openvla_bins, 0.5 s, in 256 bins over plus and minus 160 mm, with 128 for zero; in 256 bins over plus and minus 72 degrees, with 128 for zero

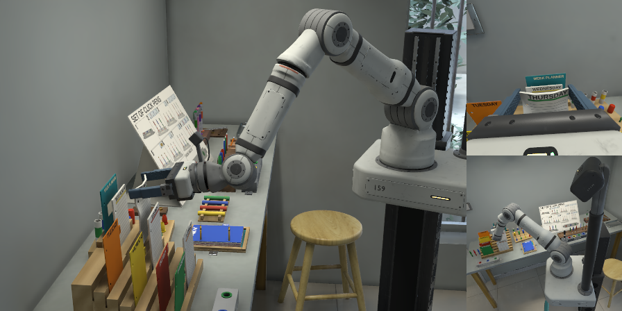R -205 65 1387, -98 13 17, 12 -32 94, 95. Base. Camera 1531, 0 -95 -32

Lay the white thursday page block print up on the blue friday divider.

134 45 113 131 126 127 218 128 128 128
